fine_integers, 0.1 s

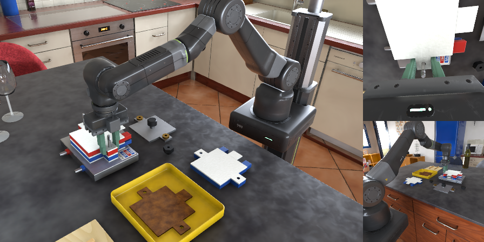R 726 -190 69, 0 0 -100, -99 13 0, 32. Base. Camera 1164 431 628, -66 -54 -53, -65 76 4
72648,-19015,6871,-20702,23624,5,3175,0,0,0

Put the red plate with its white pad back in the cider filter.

72632,-18996,6643,-20720,23645,-34,0,-5,-12,0
